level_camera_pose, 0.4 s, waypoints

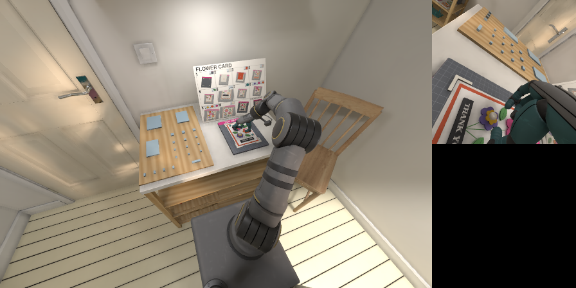R 133 539 537, 0 100 0, -99 0 11, 20, tips 13 16 91, 14 62 91, 6 37 62. Base. Head -18 50. Camera 578, 0 77 64, 100 0 0
R533635384500600500401500511020t500500500i500500500m500500500 B500500500 E500500

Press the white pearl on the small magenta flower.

R541634392496600499402496479013t501505499i501495500m500500499 E501500
